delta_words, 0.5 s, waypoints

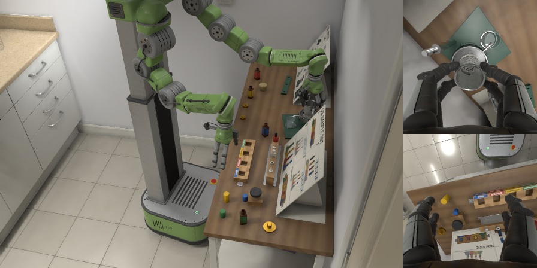R 30 1179 1223, 0 100 0, 40 0 92, 126, tips 18 -74 147, 18 74 147, -18 74 147, -18 -74 147. L 446 1212 1562, 0 100 0, -66 0 76, 36, tips 19 25 146, 18 -26 146, -18 -29 147, -18 29 146. Base. Camera 1350, -4 66 75, 100 6 0

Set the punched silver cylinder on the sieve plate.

R right 0 L down 4 near 1 close 15t500489497i502515496m502518495r502482495 B500500500
